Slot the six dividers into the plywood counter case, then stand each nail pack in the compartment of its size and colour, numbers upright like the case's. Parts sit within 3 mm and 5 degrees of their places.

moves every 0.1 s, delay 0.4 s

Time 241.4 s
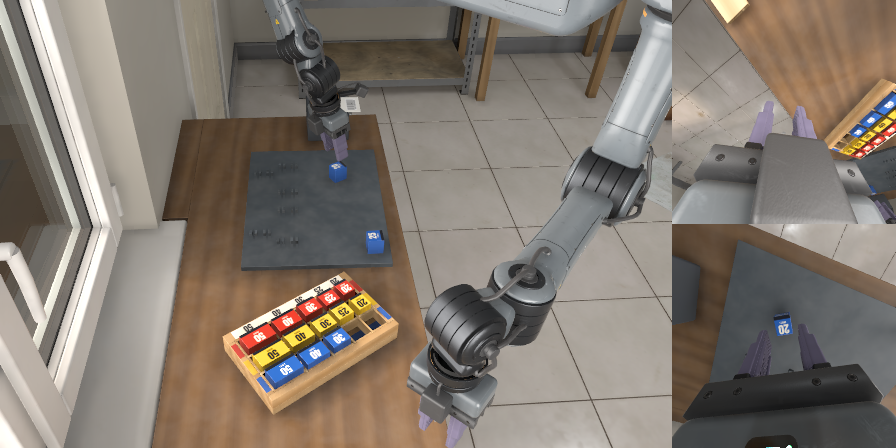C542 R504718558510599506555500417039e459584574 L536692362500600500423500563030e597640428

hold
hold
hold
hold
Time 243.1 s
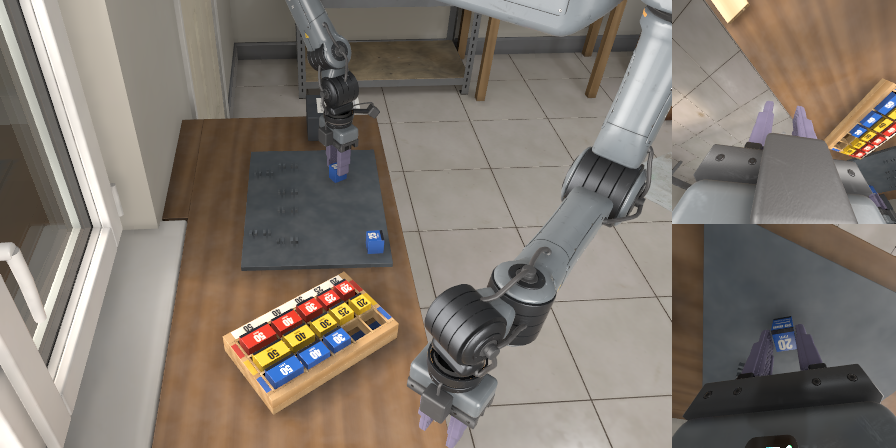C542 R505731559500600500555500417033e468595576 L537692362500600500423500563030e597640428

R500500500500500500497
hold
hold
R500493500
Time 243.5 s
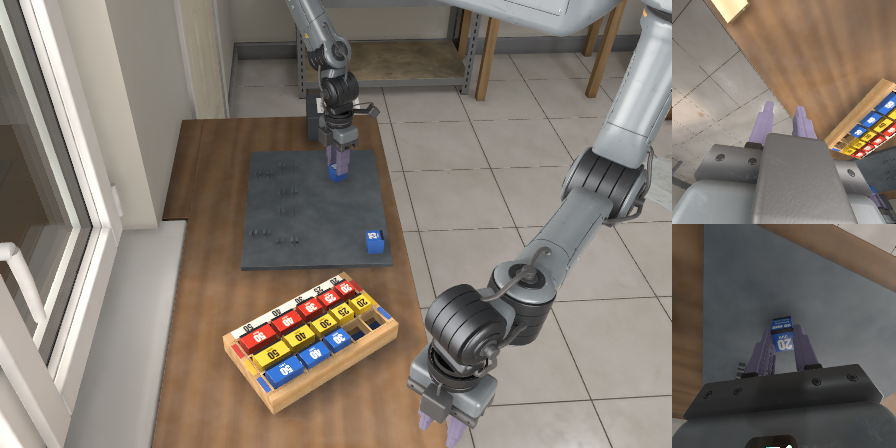C542 R505731559500600500555500417027e468595576 L537692362500600500423500563030e597640428

R500485500
R500471500
R500460498500499500500
R501462489500495500500
R503472477500490500500
R506486458499484500500
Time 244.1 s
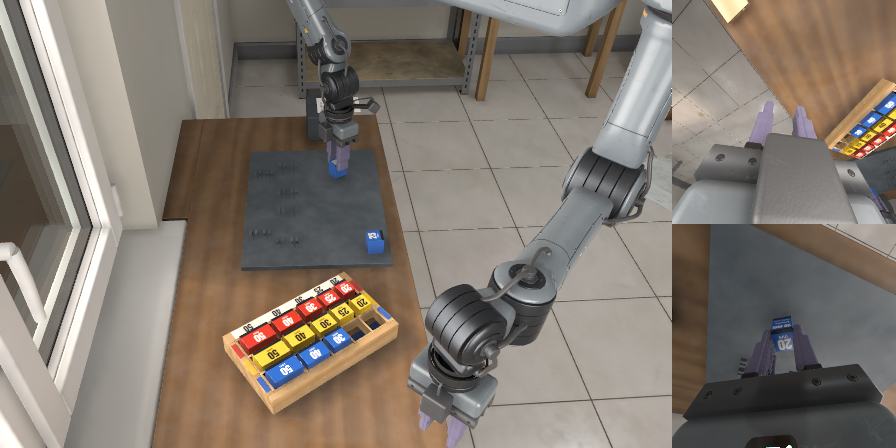C542 R505723559500600500555500417027e465590577 L537692362500600500423500563030e597640428

R507496444499479500500
R509500437500476500500
R509500435500475500500
R508500435500474500500
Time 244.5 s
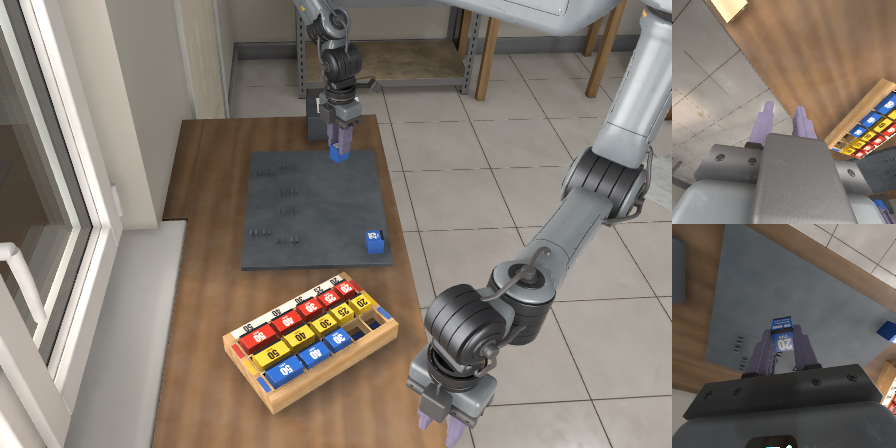C542 R506711549500600500567500426027e460584576 L536692362500600500423500563030e597640428

R508500436500474500500e505538476
R508500435500475500500e508542470
R508500435500475500500e514545466
R509500436500475499500e521547461
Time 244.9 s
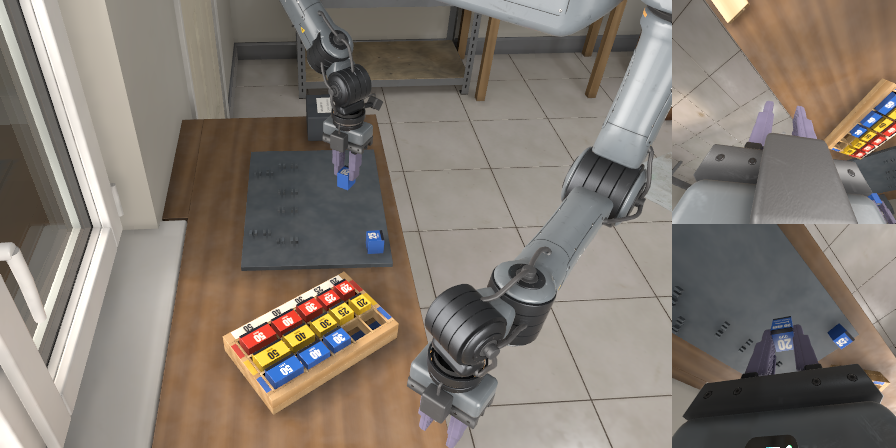C542 R510711520500600500590500457027e463597570 L537692362500600500423500563030e597640428

R509500436501475500500
R508500437501475500500
R509500437500474500500
R509500437500474500500e523529435
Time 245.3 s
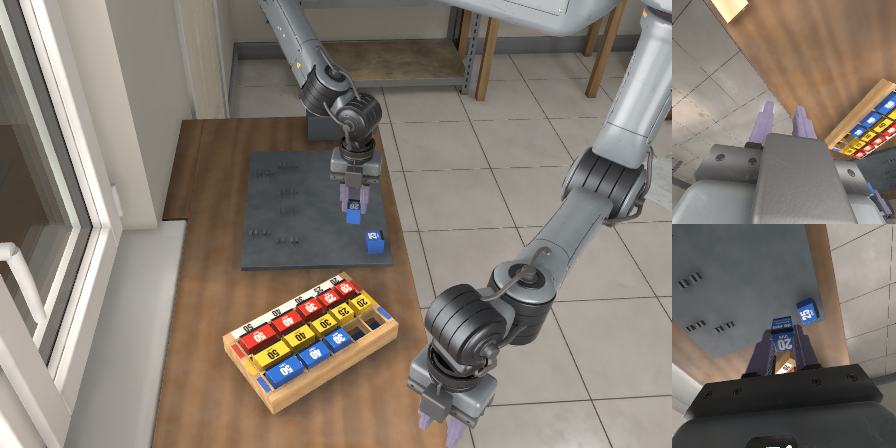C542 R513711491500600499600500494027e468616556 L537692362500600500423500563030e597640428

R508500437501475500500e518520431
R507503443501478500500
R507507453500481500500
R505513471500487500500
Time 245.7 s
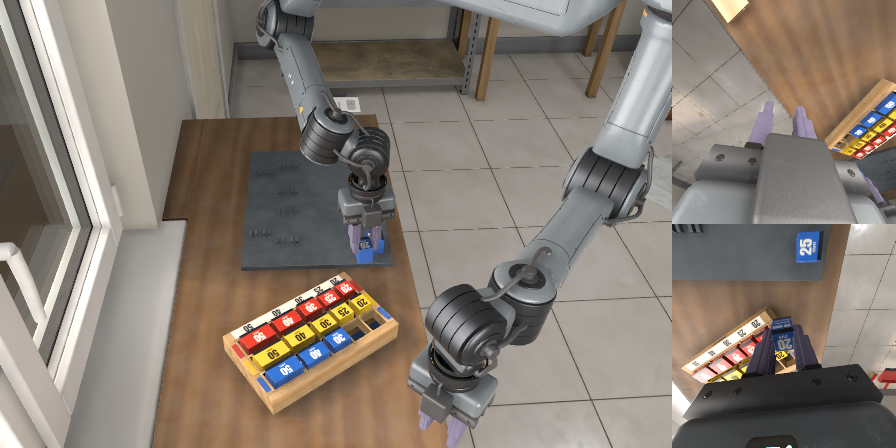C542 R517711463500600499594500533027e480633530 L537692362500600500423500563030e597640428

R502518486500494500500
R500513496
R499505500
hold
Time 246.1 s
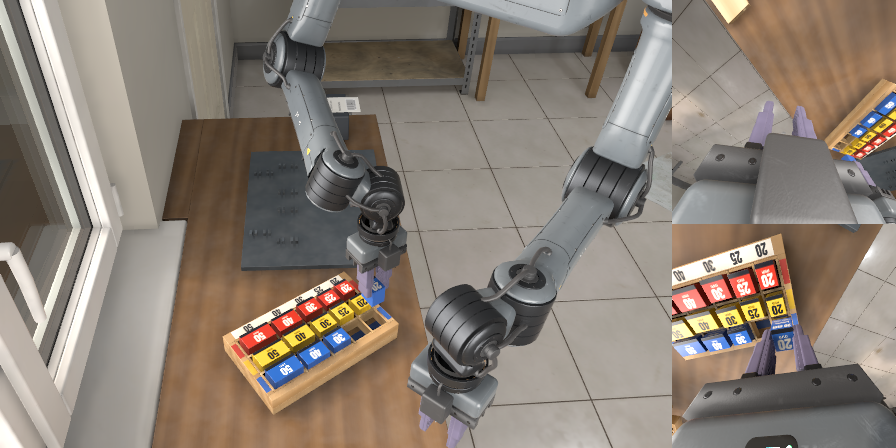C542 R520714442500600500581500558027e483635508 L537692362500600500423500563030e597640428

R500500501
hold
hold
hold
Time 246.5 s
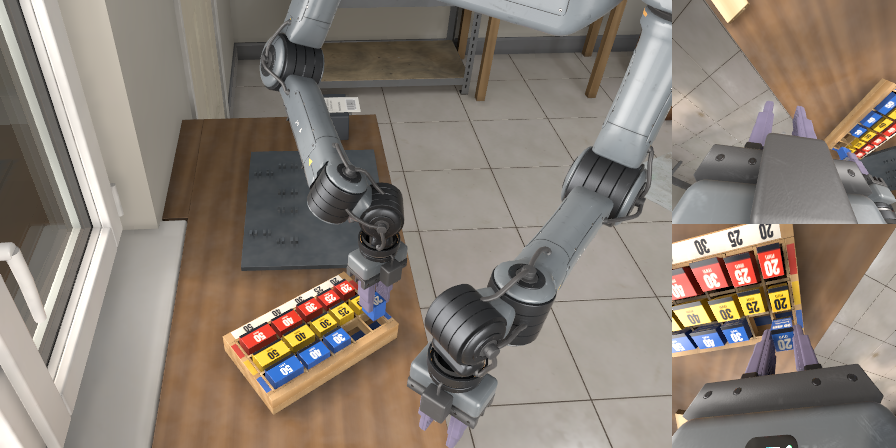C542 R520718441500600500580500559027e482635507 L537692362500600500423500563030e597640428

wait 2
R500502500
R500504499
R500510499
R500516500
R500519500
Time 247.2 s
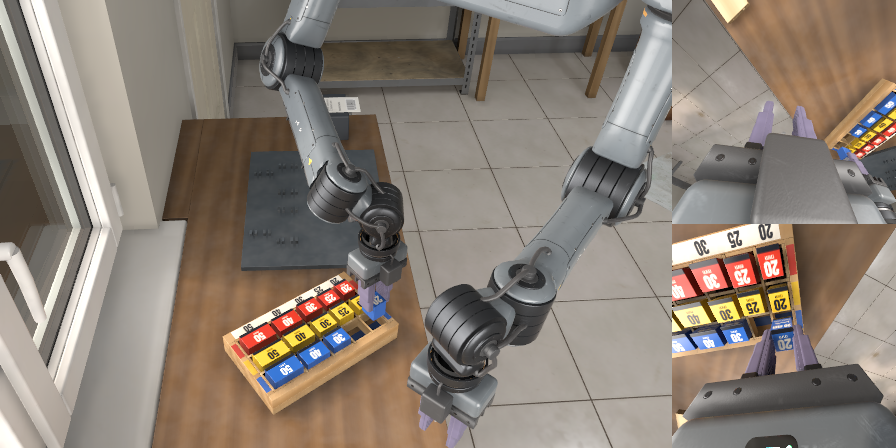C542 R520718441500600500581500559027e482635507 L537692362500600500423500563030e597640428

R500519500
R500514500
R500508500
R500504500
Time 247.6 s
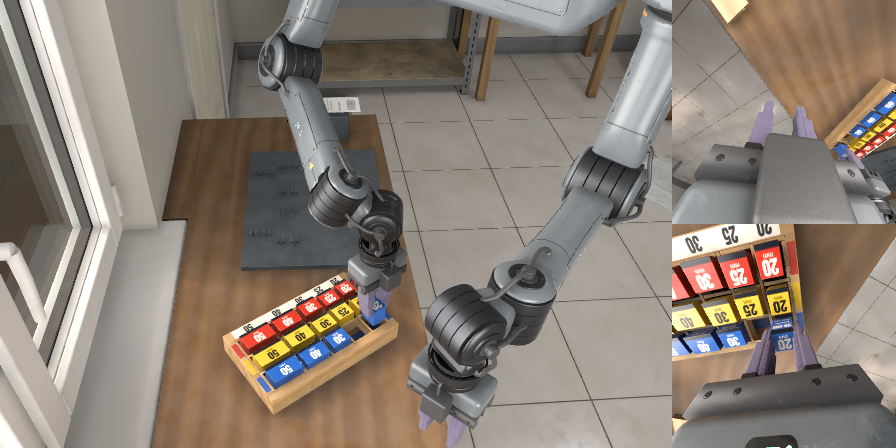C542 R520723441500600500581500559027e481634506 L537692362500600500423500563030e597640428

R500501500500500500505
hold
hold
hold
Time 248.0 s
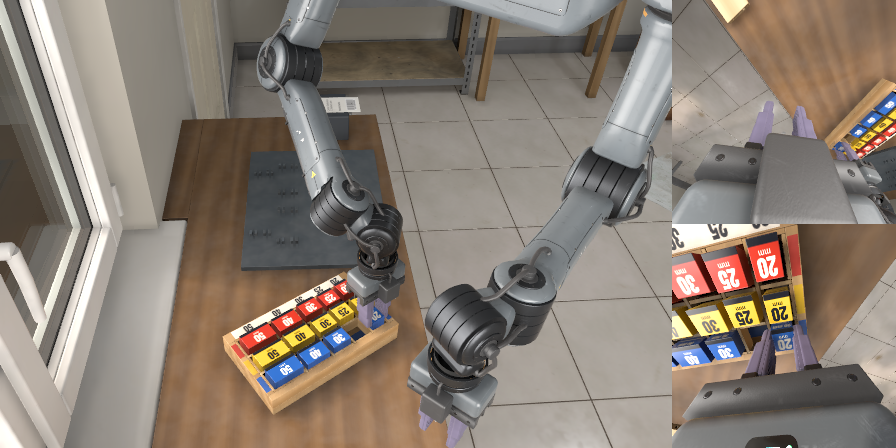C542 R520729441500600500581500559027e482634505 L537692362500600500423500563030e597640428

hold
hold
R500494500
R500485500
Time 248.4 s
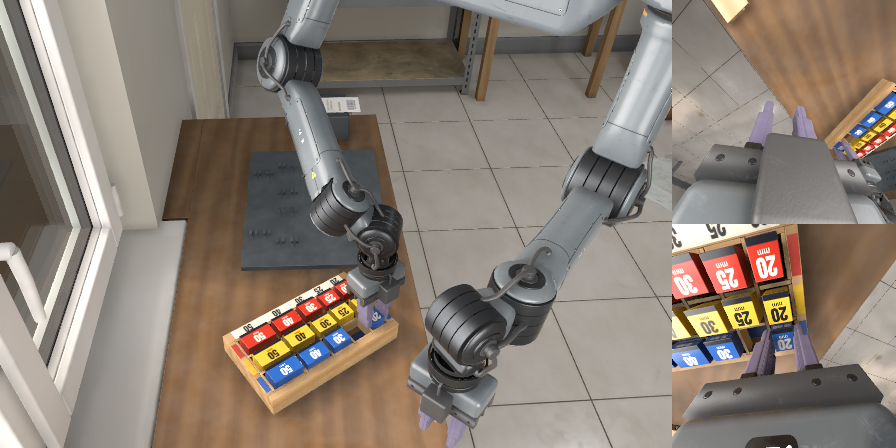C542 R520729441500600500581500559032e482634505 L537692362500600500423500563030e597640428

R500477502
R501473507500502500513
R502481522500506500500
R503492539500510500500
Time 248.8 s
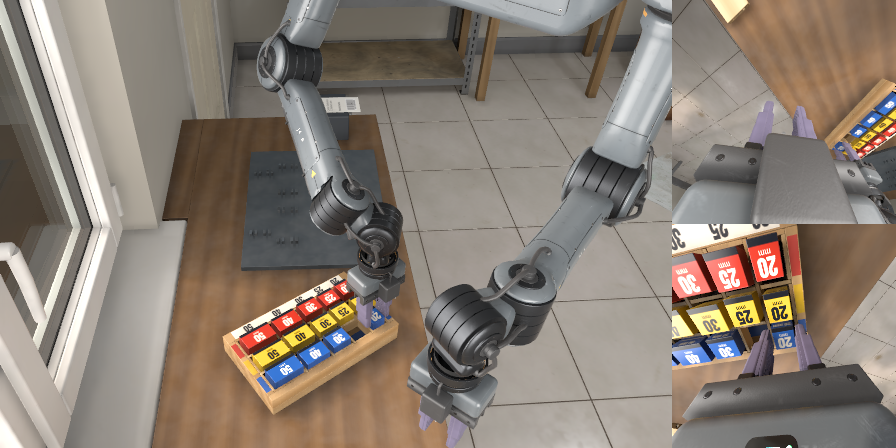C542 R520726441500600500581500559032e481634506 L537692362500600500423500563030e597640428

R503499554500514500500
R504500562501517500500e485488553
R505500565501518500500e481482552
R505500564500518500500e477476549
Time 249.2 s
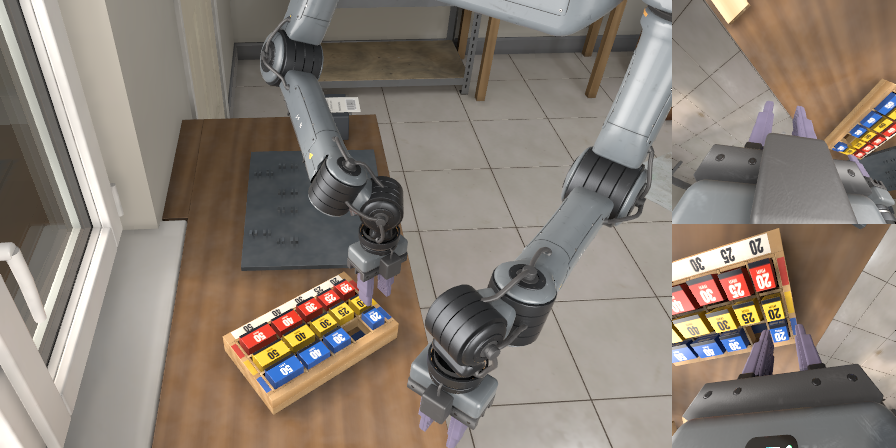C542 R521718450500600500585500552043e481635517 L537692362500600500423500563030e597640428

R505501562500517500500e476472541
R504502555500516500500e478473530
R503507538500511500500
R501511521500506500500
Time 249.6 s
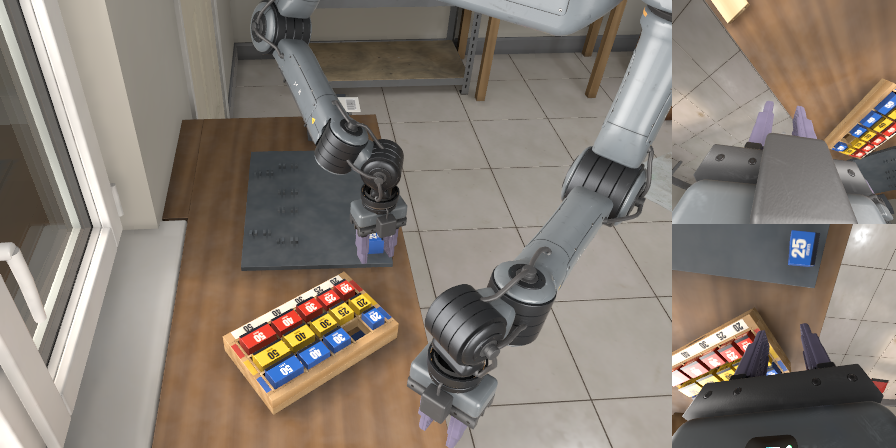C542 R523718478500600500596500527045e473627540 L537692362500600500423500563030e597640428

R501510508
R500506502
hold
hold
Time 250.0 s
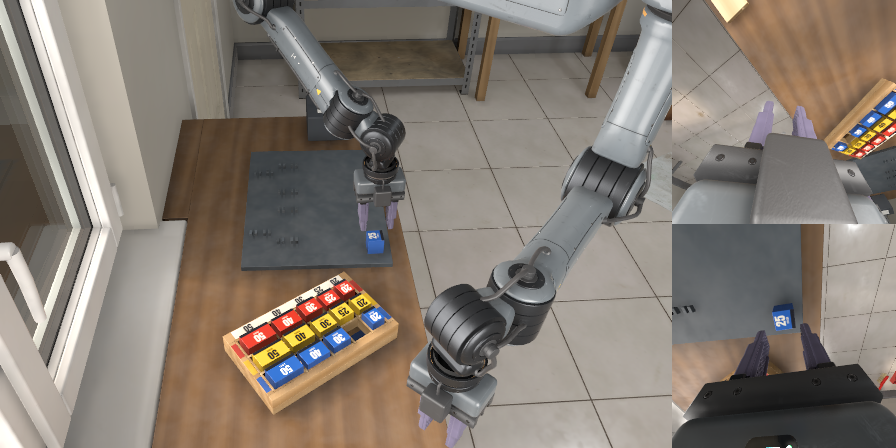C542 R524720496500600501599500510045e467619548 L536692362500600500423500563030e597640428

hold
hold
hold
R500504500499501500500
R500509499
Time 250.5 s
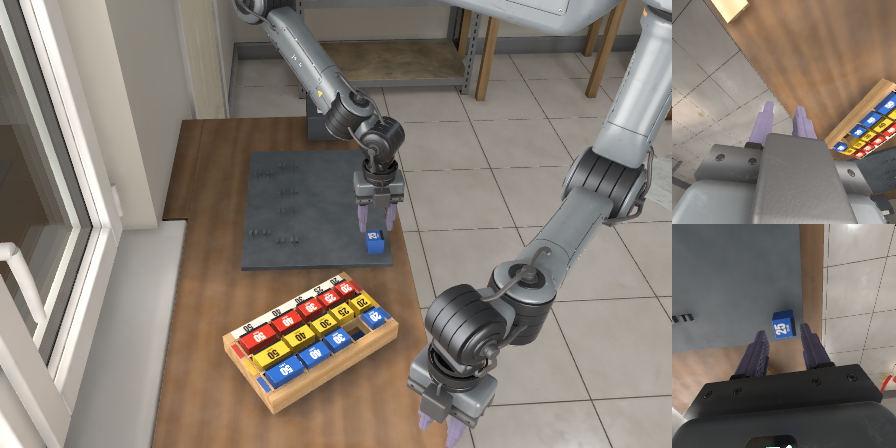C542 R524722497500600500599500510045e467620548 L537692362500600500423500563030e597640428

R500516500
R500520499500500500497
R500515500
R500508500
hold
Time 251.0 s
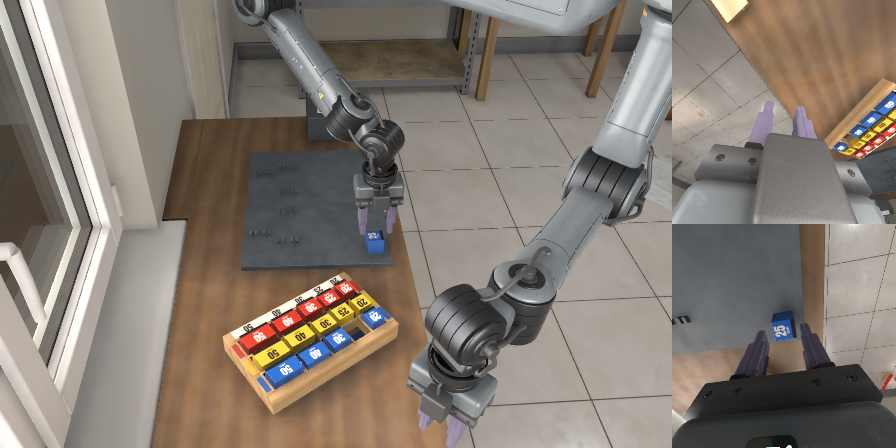C542 R524726496500600500600500509045e468621547 L536692362500600500423500563030e597640428

R500500500500500500497
R500500500500500500497
hold
R500500501500500500497
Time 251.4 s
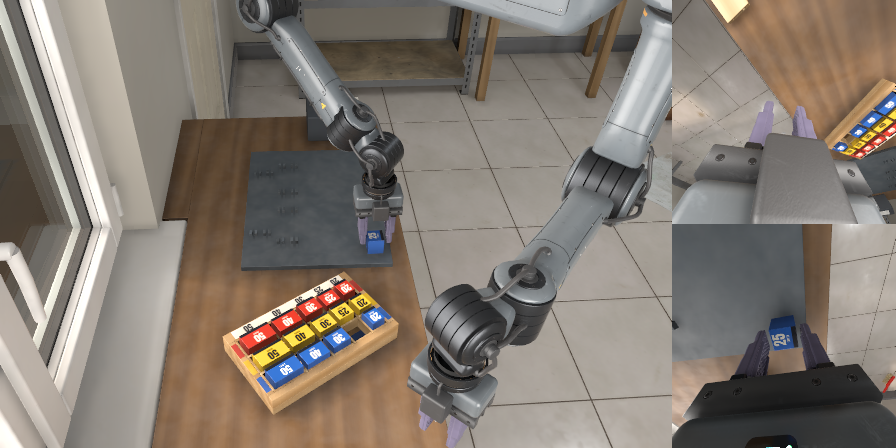C542 R524730496500600500600500509042e469622545 L537692362500600500423500563030e597640428

hold
R500500500500500500497
hold
R500500500500500500497
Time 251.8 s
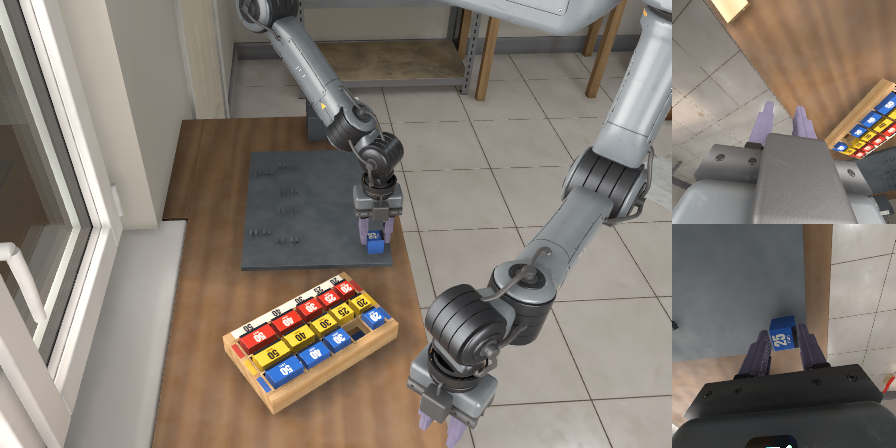C542 R524730496500600500600500509036e469622545 L537692362500600500423500563030e597640428

hold
R500499500
R500493500
R500485500
R500472500
R500460498500499500500
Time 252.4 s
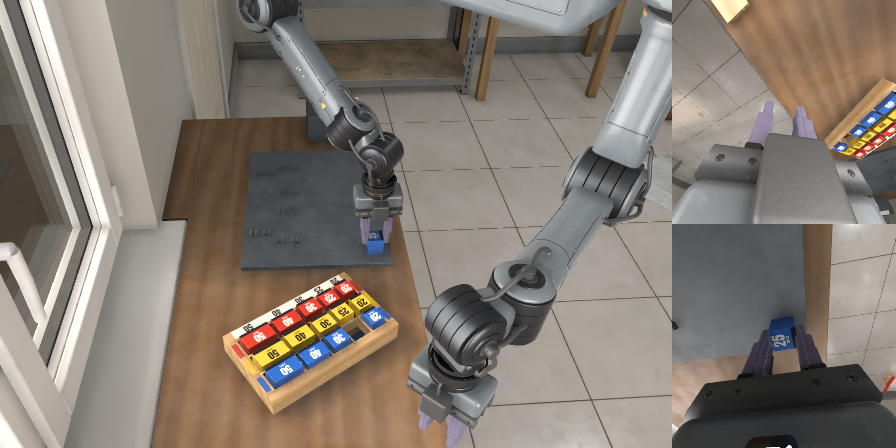C542 R524730496500600500600500509033e469622545 L537692362500600500423500563030e597640428

R498463493500494500500e493492506
R497473486500486500500
R495485474500476500500
R495495467500468500500
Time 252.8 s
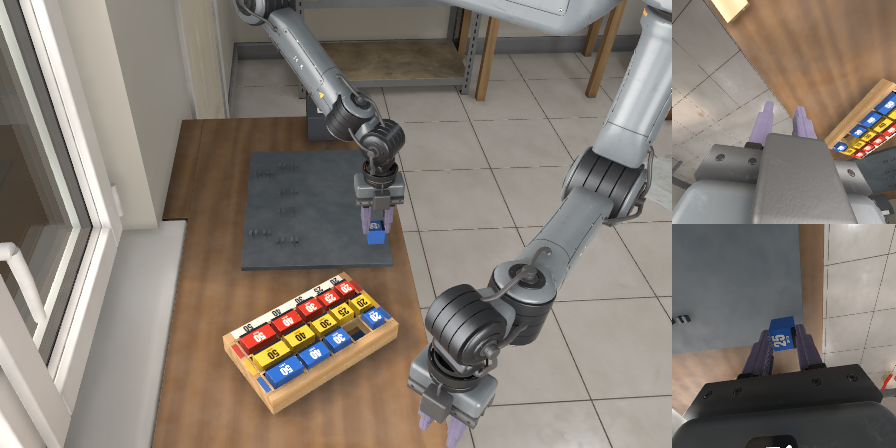C542 R524718496500600500600500510033e467618550 L537692362500600500423500563030e597640428

R493500463500464500500
R492501462501463500500e504517460
R493500463501463500500
R493500462500463500500
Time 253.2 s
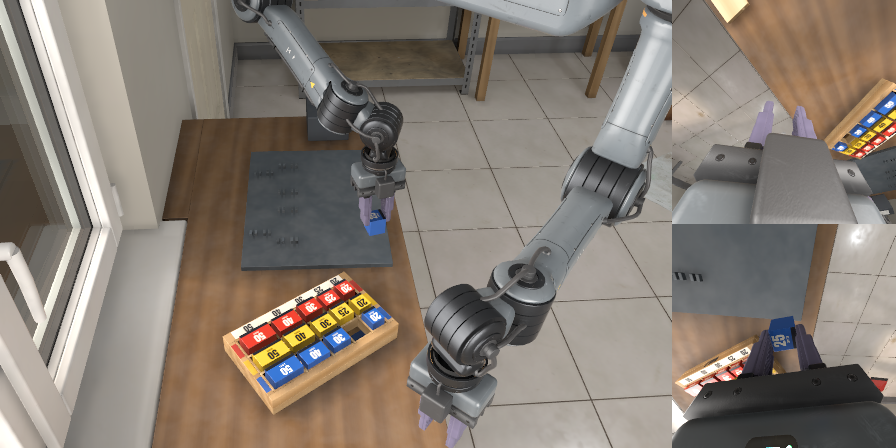C542 R522711486500600499590500543033e468622545 L537692362500600500423500563030e597640428

R493500463500463500500
R492500463500463501500
R493500462500463500500
R493500462500463500500
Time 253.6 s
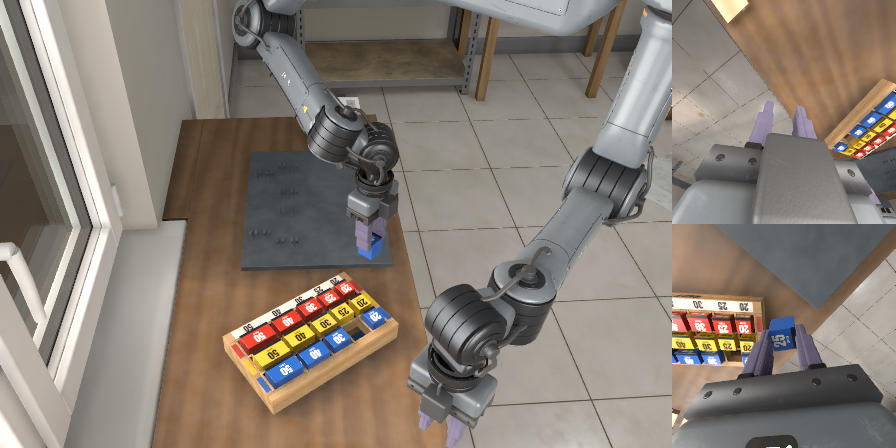C542 R519711469501600500552500585033e468627527 L537692362500600500423500563030e597640428

R492499462500463500500
R493500463500463500500
R494502466500466500500
R494505471500471500500
